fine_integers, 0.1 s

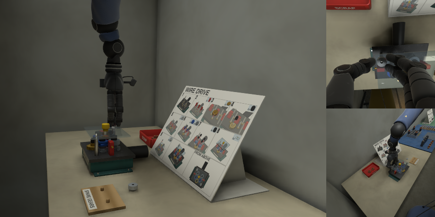R 616 -57 134, 0 -1 -100, -16 -99 1, 24, tips 0 -24 177, 15 22 178, -15 22 178. Camera 341 -1029 323, 44 89 -14, 90 -44 3
61614,-5695,13420,31236,-2548,-17,2362,0,-2397,17682,1517,2233,17777,-1517,2197,17820

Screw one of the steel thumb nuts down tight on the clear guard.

61514,-5690,13398,31105,4420,-92,2346,0,-2406,17678,1517,2160,17765,-1517,2263,17816
